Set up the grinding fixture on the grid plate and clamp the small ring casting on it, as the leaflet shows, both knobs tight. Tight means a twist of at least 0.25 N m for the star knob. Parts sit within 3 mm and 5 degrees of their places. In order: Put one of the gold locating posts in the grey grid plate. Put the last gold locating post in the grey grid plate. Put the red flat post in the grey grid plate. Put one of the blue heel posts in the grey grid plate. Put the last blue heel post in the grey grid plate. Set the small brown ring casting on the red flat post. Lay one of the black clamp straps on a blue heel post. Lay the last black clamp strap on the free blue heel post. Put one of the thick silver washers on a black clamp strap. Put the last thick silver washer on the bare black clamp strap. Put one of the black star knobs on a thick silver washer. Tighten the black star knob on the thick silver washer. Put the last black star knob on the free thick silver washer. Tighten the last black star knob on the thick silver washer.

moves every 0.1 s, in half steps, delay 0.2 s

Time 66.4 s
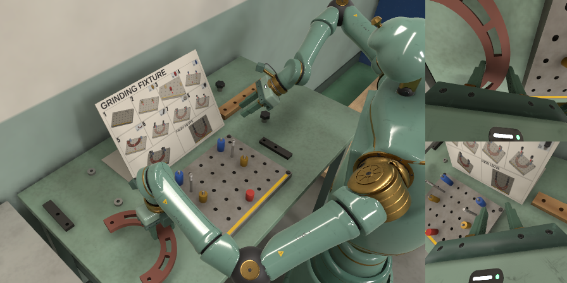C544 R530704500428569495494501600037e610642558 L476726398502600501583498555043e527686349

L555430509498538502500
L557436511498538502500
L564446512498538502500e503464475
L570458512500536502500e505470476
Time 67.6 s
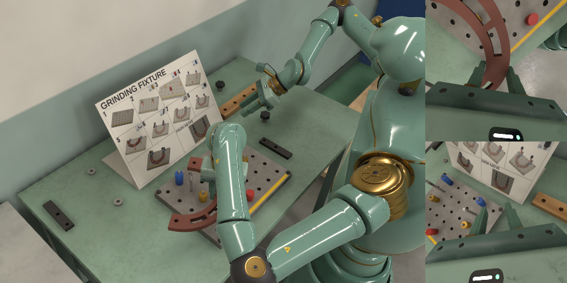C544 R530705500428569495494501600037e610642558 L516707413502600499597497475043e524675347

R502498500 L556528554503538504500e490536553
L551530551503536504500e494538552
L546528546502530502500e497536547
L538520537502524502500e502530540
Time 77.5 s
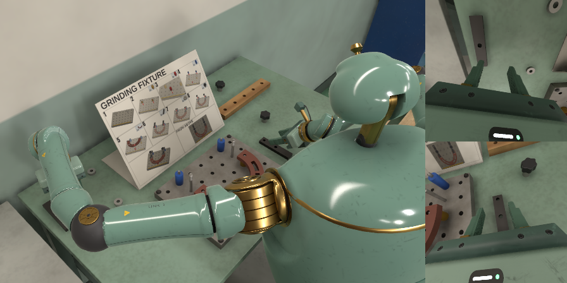C544 R561727493443567548566501576050e654661487 L402725418502600500580499560050e447668363

L470516494500482502500
R502500500 L487506497500492502500
hold
hold
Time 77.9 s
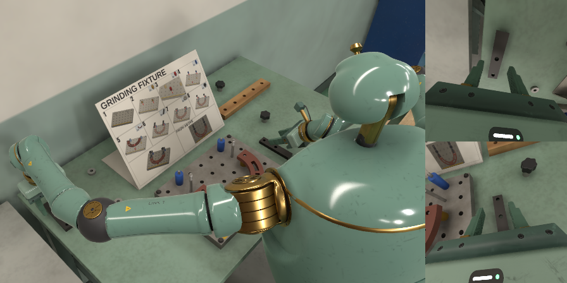C544 R561727493443567548566501576050e654661487 L393730416501600500568499574050e447671368

hold
L502526502
L505550503
L505552503498500500500
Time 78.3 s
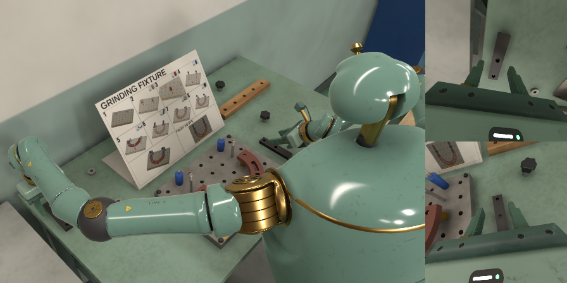C544 R561727493443567548566501576050e654661487 L393730416501600500567500574050e447672368

L502538502
L500524500
L500512500
L502504500
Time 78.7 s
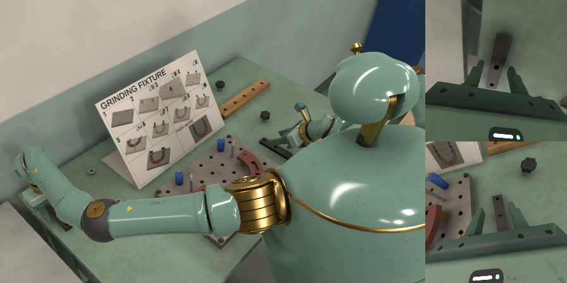C544 R561727493443567548566501576050e654661487 L394740416501600499567500574050e448676370

hold
hold
L500498500500500500460
L500498500500500500460
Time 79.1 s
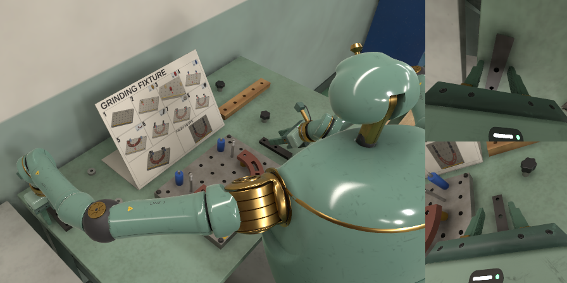C544 R561727493443567548566501576050e654661487 L394741416501600499567501574050e448676370

L500500500500500500468
hold
hold
hold
L500480498
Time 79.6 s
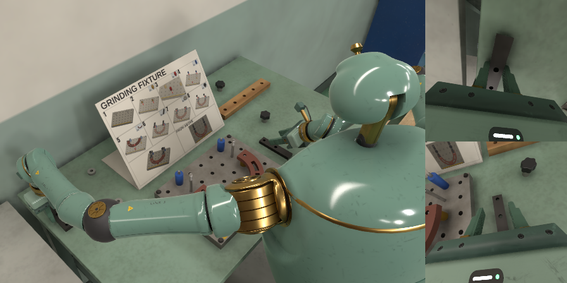C544 R561727493443567548566501576050e654661487 L394741416501600499567501574027e448676371

L502462500
L508462500502492502500
L517470503500482500500
L526472505500472500500
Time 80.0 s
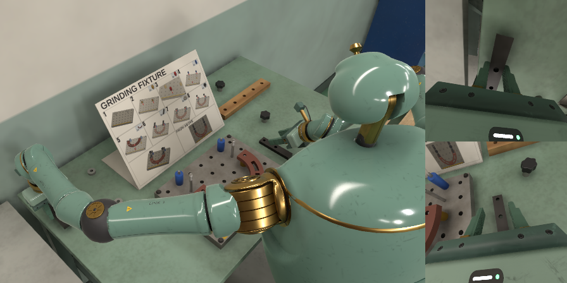C544 R561727493443567548566501576050e654661487 L394736416500600499566501575027e448674368

L532470508500464500500
L536468505500462500500
L536466505500462498500
L536466507500462498500
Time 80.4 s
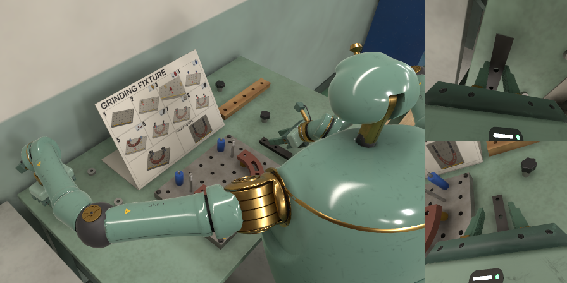C544 R561727493443567548566501576050e654661487 L400730418500600499546501589027e447670363

L535468509500460500500
L534466507500460500500
L536466507502462498500
L536466505502462498500
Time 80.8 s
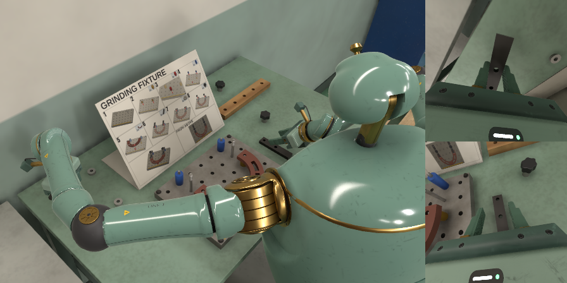C544 R561727493443567548566501576050e654661487 L408724419500600499518501598027e447666359

L536468507500462500500
L534468507500462500500
L534468507500462500500
L536468505500462498500
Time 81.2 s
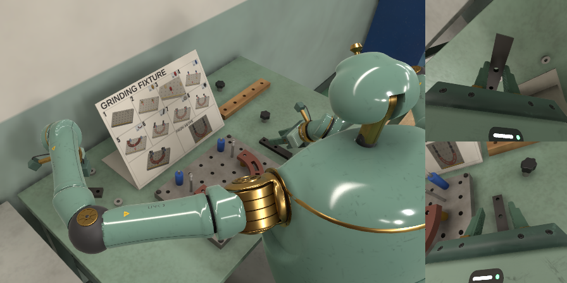C544 R561727493443567548566501576050e654661487 L415718421500600500490500599027e447663356

L538472507500460498500
L538478509500462500500
L540482508500462500500
L542488508500462500500
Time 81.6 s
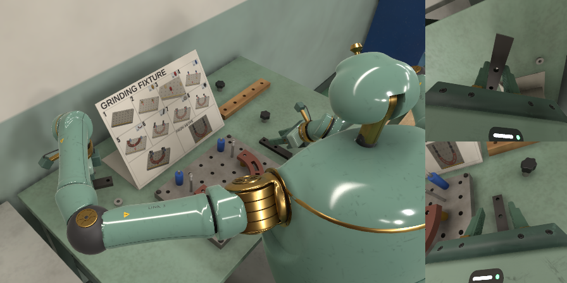C544 R561727493443567548566501576050e654661487 L423712423500600500461501592027e447661355

L545494509500462498500
L545496509500462498500
L545496509500462500500
L545496509500462500500
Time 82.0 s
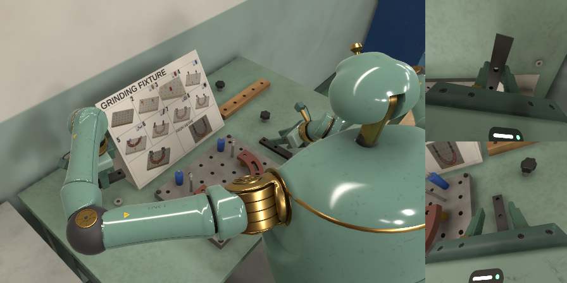C544 R561727493443567548566501576050e654661487 L432711425501600499437501578027e447660355

L547498509500462498500
L547498509500462498500
L545496509500462500500
L545496509500460500500
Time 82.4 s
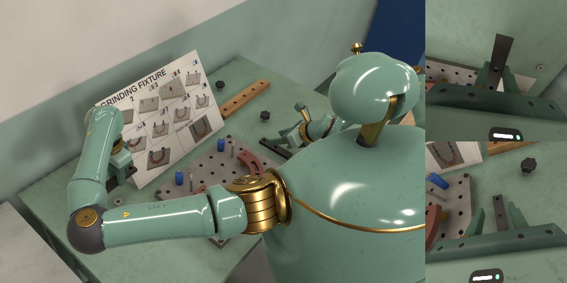C544 R561727493443567548566501576050e654661487 L442711427501600499417501556027e447661355

L547498509500462500500
L547498509500462500500
L545496509500462498500
L545496509500462498500
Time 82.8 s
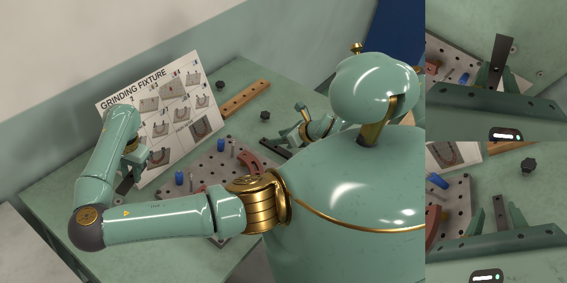C544 R561727493443567548566501576050e654661487 L451711429500600500405500530027e447662358

L547498509500462500500
L547498509500460500500
L547496509502462500500
L545496509502462500500
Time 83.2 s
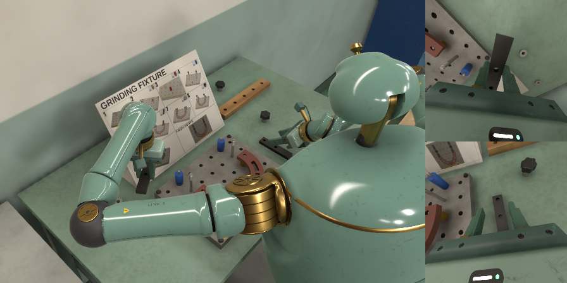C544 R561727493443567548566501575050e654661487 L461711432500600499400500502027e447664361

L545498509500462498500
L545498509500462498500
L545496509500462500500
L544498507500462500500
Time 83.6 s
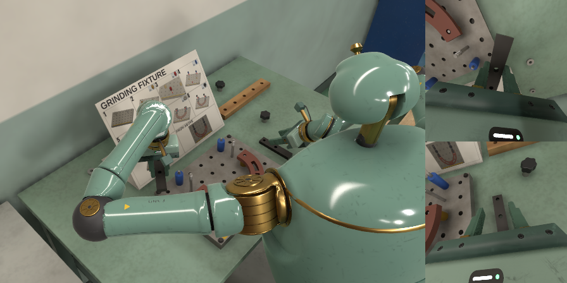C544 R561727493444567548566501575050e654661487 L471711434501600500404501473027e446666366

L547498509500462498500
L547500509500460498500
L545500509500460500500
L545502509500462500500
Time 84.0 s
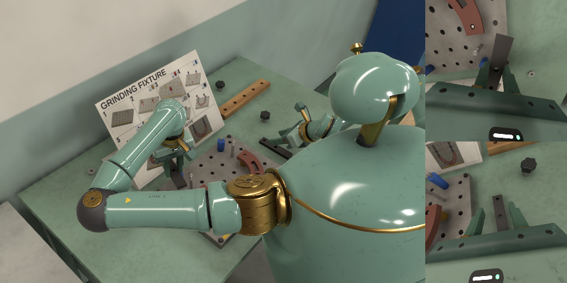C544 R561727493444567548566501575050e654661487 L480711436501600500415501447027e447667373

L542502508500464500500
L532502506500472500500
L521500504500482500500
hold
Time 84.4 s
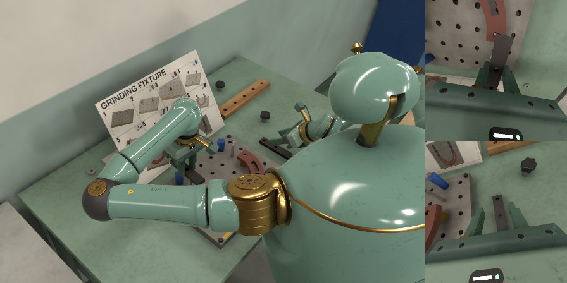C544 R561727493443567548566501575050e654661487 L489712438500600500432500427027e447668380

L504498499
hold
hold
L500504500500498498500
L500510502499496496500
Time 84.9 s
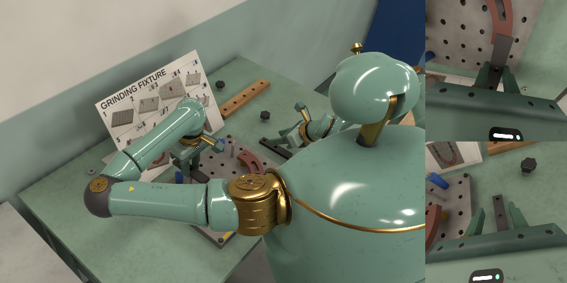C544 R561727493443567548566501576050e654661487 L490712438500600500434500425027e448668381

L500508500
L500504500
L500506500
L500510500
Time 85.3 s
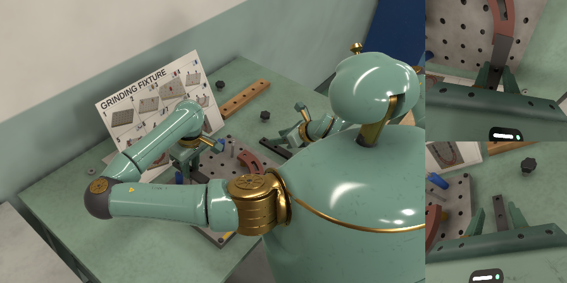C544 R561727493443567548566501576050e654661487 L490714439502600499436501424027e448669380

L500506498
hold
hold
hold
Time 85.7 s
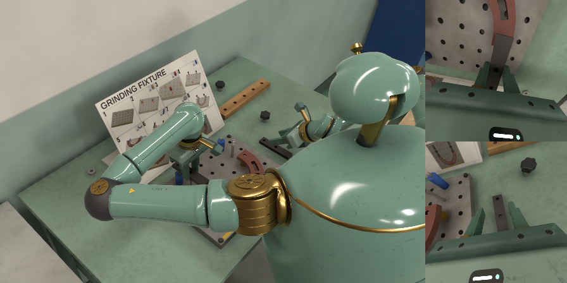C544 R561727493443567548566501576050e654661487 L490716439502600499436501424027e448670380

L502512500
L502526500
L500532500
L500530500
L500520498
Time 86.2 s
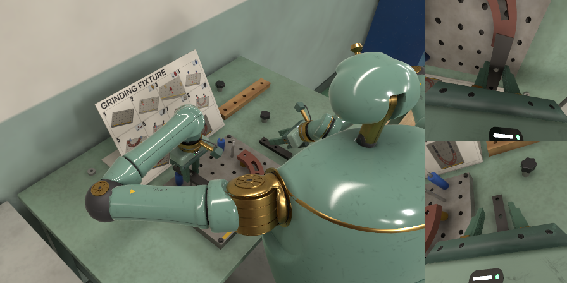C544 R561727493443567548566501576050e654661487 L490720439502600499436501424027e448672380

L500510498
hold
hold
hold
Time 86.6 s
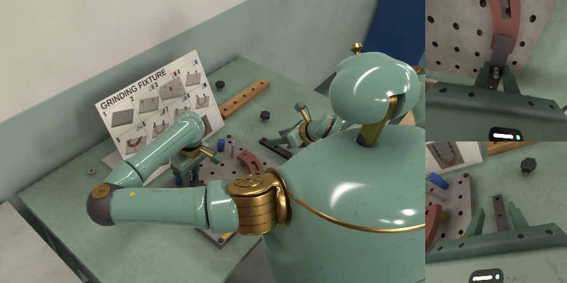C544 R561727493443567548566501576050e654661487 L490724439501600500435501424027e448674379

L500504500500500498514
L500504500500500498512
hold
hold
hold
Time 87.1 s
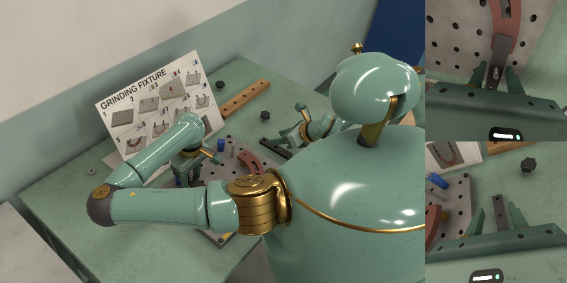C544 R561727493443567548566501576050e654661487 L490725439501600500435501424039e448674379

L502498498
hold
hold
R502524502500500502500 L500460500
R505548503 L500426500500502500500
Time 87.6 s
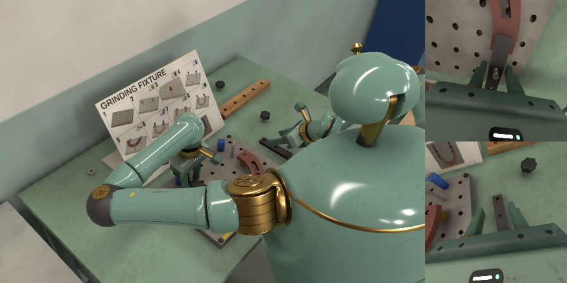C544 R561727493443567548566501576050e654661487 L490724439502600500435501424039e448674379

R504550501 L498438498500508502500
R502540500 L496466499503516504500
R500526498 L489482496505526505500
R500512498500500500460 L480484494504534507500
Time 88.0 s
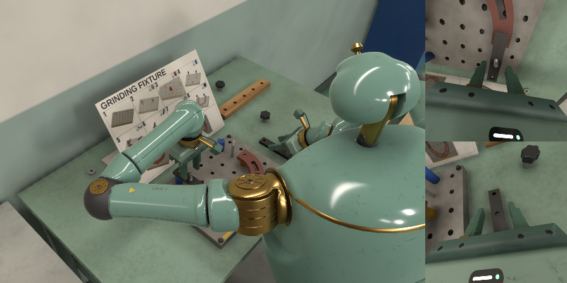C544 R561737493443567548566502575050e654668486 L489713439501600501431501428039e447668380

R500504498502500500460 L472488491504536509500
R500500500502500500460 L469494490504534509500
L480498492501522506500
L493500497
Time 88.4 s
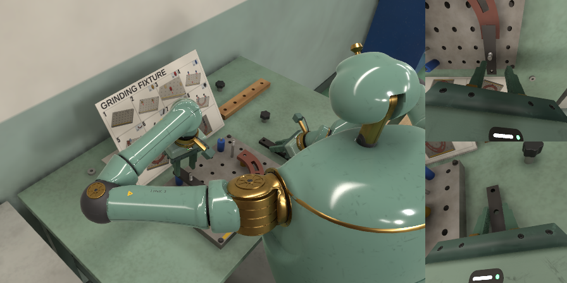C544 R561739493443566549566501575027e654670486 L484711437496600505415499447039e447667375

R502500500
hold
hold
hold
L485498495503514504500
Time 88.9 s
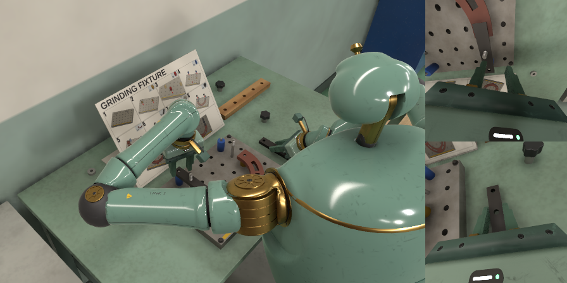C544 R561739493443566549566501576027e654670486 L483711437495600505413498450039e447667374

L469498490504530509508
R500500500500500500500 L463498487504536511500
L463500489502536512500
L462498491502536512500
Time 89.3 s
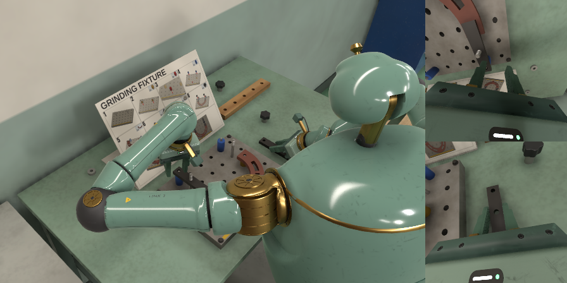C544 R561739493443566548566501576027e654670486 L478711435491599508406494466047e446666369

L461498490504536511500
L463498489504536509500
L463498489502536510500
L463498489502536512500
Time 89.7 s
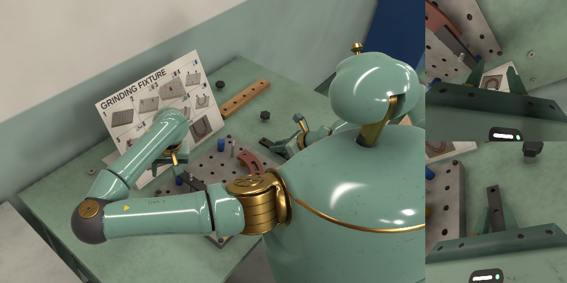C544 R561739493443566549565501576027e654670486 L470711433486598514401487492047e447663360

L465498489504536511500
L465498489504536511500
L465498491504536511500
L465498491504536511500
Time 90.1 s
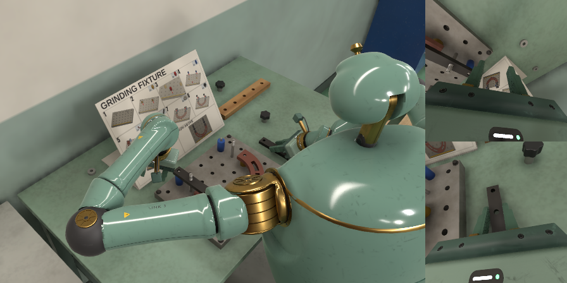C544 R561739493443566549566501576027e654670486 L462710431483597520404479518047e448658351

L463498489504536511500
L463498489502536510500
L465498489502536510500
L465498491504536511500
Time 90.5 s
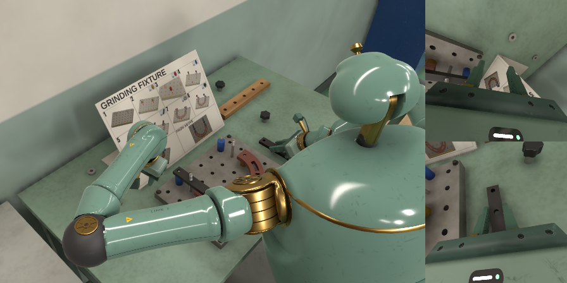C544 R561739493443566549566501576027e654670486 L454710429482595527414472543047e451652343

L465498491504536511500
L466498495502536512500
L467498499503536514500
L466498505503534516500
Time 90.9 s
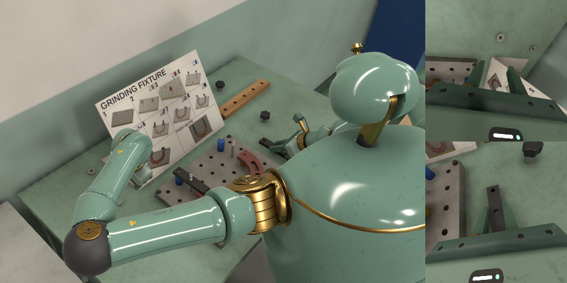C544 R561739493443566549566501576027e654670486 L446710427483592534431464563047e454647337

L467498511501534516500
L471498520502534518500
L472498524502532520500
L473498526502530520500
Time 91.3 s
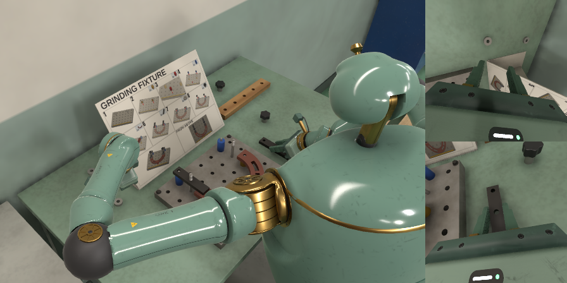C544 R561739493443566549566501576027e654670486 L439710429481590540454456577047e454647336

L473498526500532520500
L473498528500532520500
L473498528502530520500
L475502528502530520500
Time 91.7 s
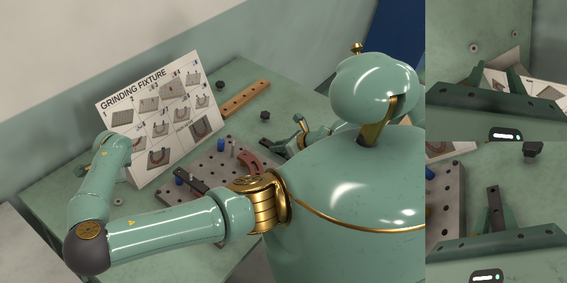C544 R561739493443566549566501576027e654670486 L433710435478587545481451585047e452650339

L472506524500530522500
L474508524499530525500
L476512523499528525500
L476516523497528525500
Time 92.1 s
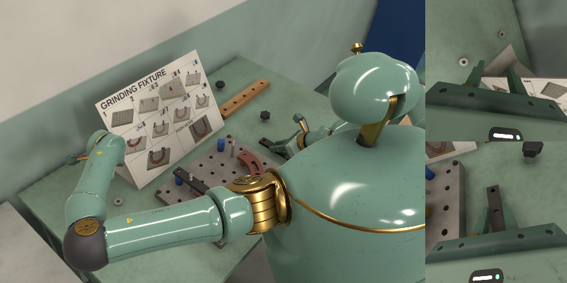C544 R561739493443566549566501575027e654670486 L427711441476583550509451587047e451653343

L474516522497528525500
L476516523499526527500
L476518523499526527500
L478520523497526525500
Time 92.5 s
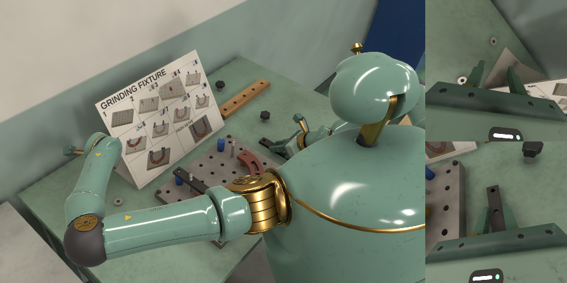C544 R561739493443566549566501576027e654670486 L422715446471579554535457583047e450656346

L478518521497526525500
L478518521497528527500
L476516521499528527500
L478518523499526525500
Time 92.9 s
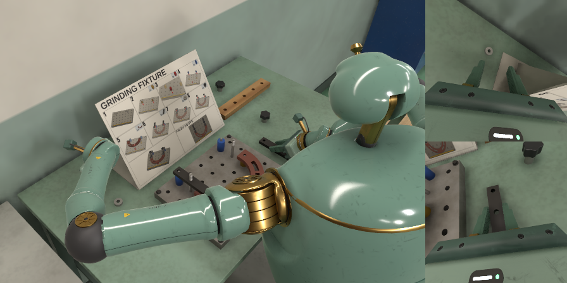C544 R561739493443566549566501576027e654670486 L417719451468575558559468574047e448659350

L478518523497526525500
L478518523497528527500
L478518523499528527500
L478518523499526525500
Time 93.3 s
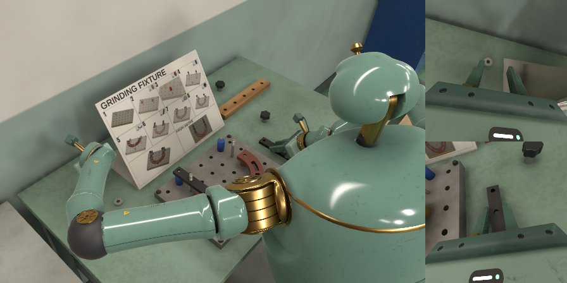C544 R561739493443566549566501576027e654670486 L412723456467570563578483560047e448663354

L478516521497524525500
L485512515498520521500
L492508510500512512500
L495502503
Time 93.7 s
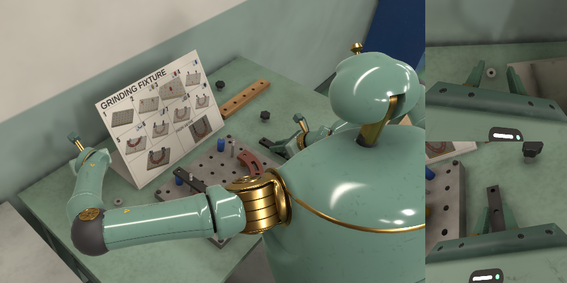C544 R561739493443566549566501576027e654670486 L408727460467566568589498545047e447667358

L498500500500502502500
hold
hold
hold
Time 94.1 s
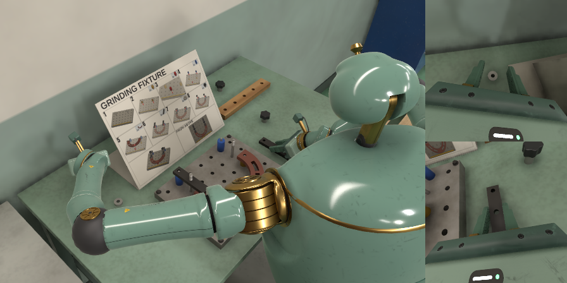C544 R561739493443566549566501576027e654670486 L407728461467564569590500543047e447668359

hold
hold
L502498500
hold
L500498500
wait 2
R500480500
R500460498
R489446496
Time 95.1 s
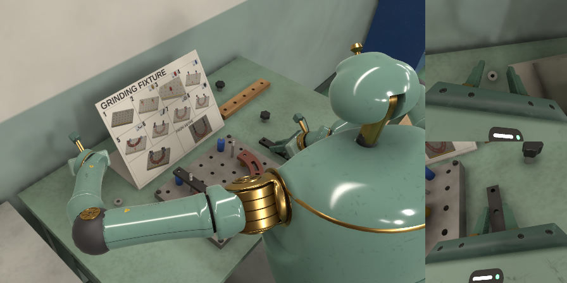C544 R561739493443566549566501575027e654669486 L407728461467565569590500543047e447668359

R480440490e481458508
R466424484e467446509
R456410482e461438508
R447406478e448436504
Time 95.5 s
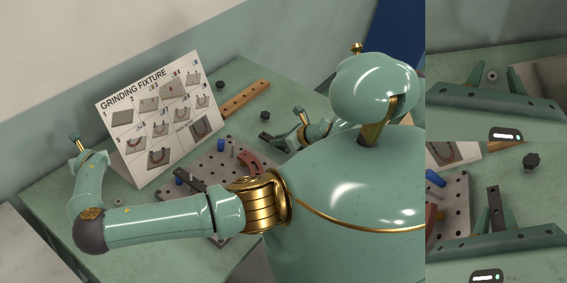C544 R558727492443567548565501576027e651660488 L407728461467564569590500543047e447667359

R438416474e437440503
R422446467e414462499
R406478460e397486496
R401496457e385502487
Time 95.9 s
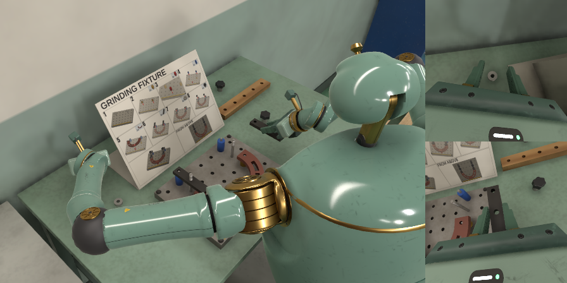C544 R546709487443567548565501576027e636648488 L407728461467565569590500543047e447667359

R406504458
R430504467
R457502478
R482500489
